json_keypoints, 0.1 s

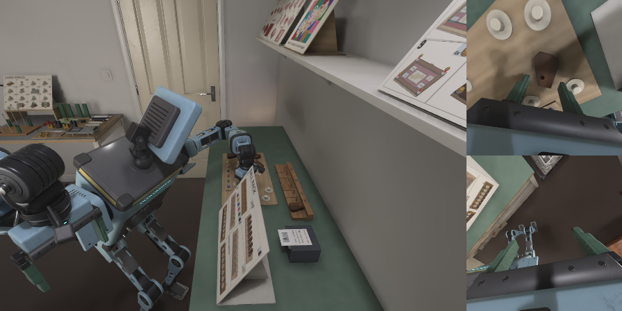R 376 -381 385, 0 0 -100, 0 -100 0, 110. L 403 377 52, 0 2 -100, -29 -96 -1, 58. Base. Camera 794 -489 793, -41 76 -51, 88 47 0
{"right": {"points": [375.7, -380.7, 505.0, 375.8, -315.8, 384.9, 375.9, -445.8, 385.0]}, "left": {"points": [403.0, 375.5, 171.7, 391.5, 340.1, 51.1, 414.1, 414.6, 52.2]}, "base": [0.0, 0.0, 0.000]}

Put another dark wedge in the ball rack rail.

{"left": {"points": [402.9, 376.3, 170.2, 391.0, 340.4, 49.9, 413.9, 414.8, 50.6]}, "base": [0.1, 0.3, 0.000]}
